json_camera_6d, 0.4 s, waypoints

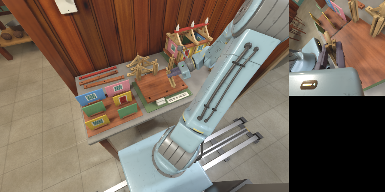R 125 -117 643, -90 33 28, 1 -62 78, 21. Base. Camera 610, 0 -58 -81
{"arm": {"position": [0.125, -0.117, 0.643], "rotation": [-0.427, -0.712, -0.558, 0.014, -0.622, 0.783], "gripper": 0.021}, "base": [0.000, 0.000, 0.000]}

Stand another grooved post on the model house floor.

{"arm": {"position": [0.046, -0.074, 0.615], "rotation": [-0.097, -0.612, -0.785, -0.346, -0.719, 0.603], "gripper": 0.000}, "base": [0.000, 0.000, 0.000]}
